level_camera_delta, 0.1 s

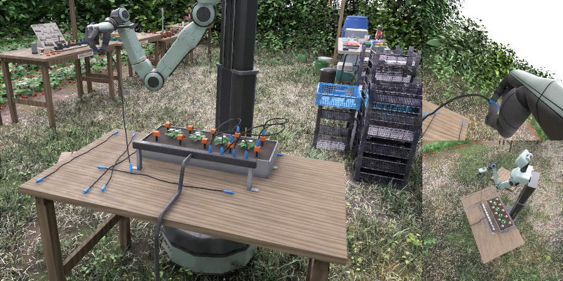R -500 270 1651, -15 87 -47, -42 -49 -77, 0, tips 22 44 127, 25 67 130, 8 54 76, -13 52 68. Base. Camera 1507, 1 38 93, 100 -3 0

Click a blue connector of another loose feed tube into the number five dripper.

R516460513491501501501t504522488i505478485m500500500r500500500 B500500500
